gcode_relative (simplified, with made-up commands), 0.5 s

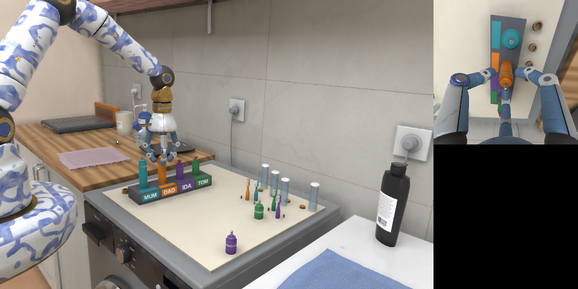R 522 77 123, -2 -1 -100, 47 88 -2, 39, tips 0 -28 146, 24 14 147, -24 14 147. Base. Camera -28 -754 441, 66 70 -26, 73 -68 3

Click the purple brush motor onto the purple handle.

G91 G1 X-6.6 Y-38.5 Z56.8 A0.0 B0.0 C0.0 S40.2
